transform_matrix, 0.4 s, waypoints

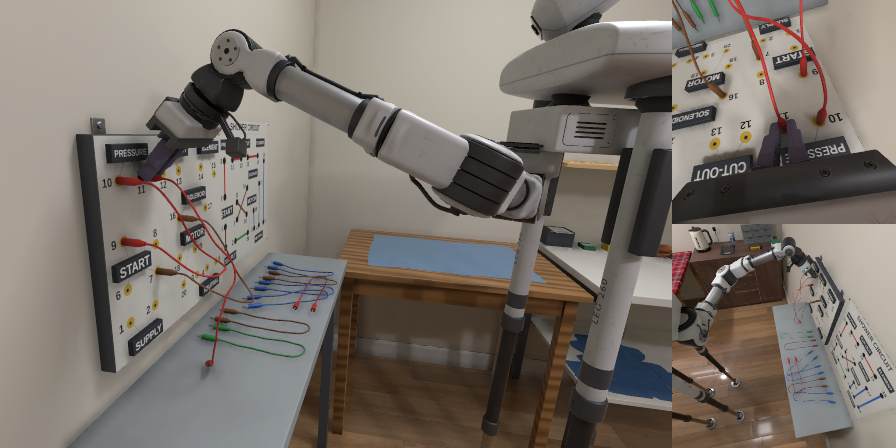R 911 186 1170, 66 -7 -75, 13 99 1, 11. Base. Camera 618 771 1247, 0 -97 -24, -100 -1 6
matrix: -0.744 0.127 0.656 0.911 0.103 0.992 -0.075 0.186 -0.661 0.012 -0.751 1.170; gripper: 0.011
base: 0.000 0.000 0.000

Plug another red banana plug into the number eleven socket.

matrix: -0.750 0.128 0.649 0.908 0.105 0.992 -0.075 0.185 -0.653 0.012 -0.757 1.169; gripper: 0.026
